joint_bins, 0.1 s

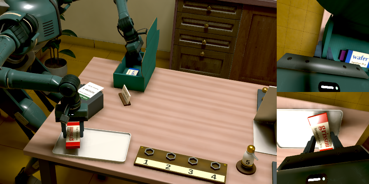R joints 121 86 -123 91 -88 88 78, 390 -533 46, 0 0 -100, -96 -28 0, 49. L joints 96 28 -105 99 -112 68 74, 539 80 25, 43 -4 -90, -7 -100 0, 9. Torso joints 278. Base. Camera 781 -1567 977, -13 82 -56, 98 18 4

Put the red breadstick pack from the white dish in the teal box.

132 126 135 128 130 139 131 111 128 128 128 128 128 128 128 0 128 128 128 128
